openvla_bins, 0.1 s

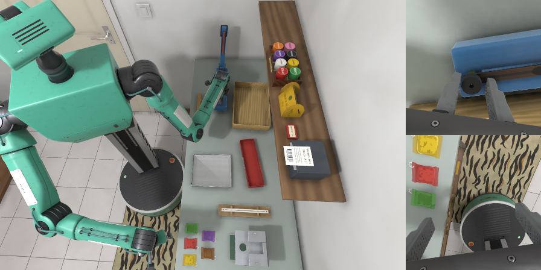R -198 466 932, 4 48 88, -94 32 -14, 110. L 119 -232 1408, 4 48 88, 39 -82 42, 33. Base. Camera 1229, -4 -47 -88

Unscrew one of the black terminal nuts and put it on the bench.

128 128 128 128 128 128 255 128 128 128 130 147 165 77 128 128 128
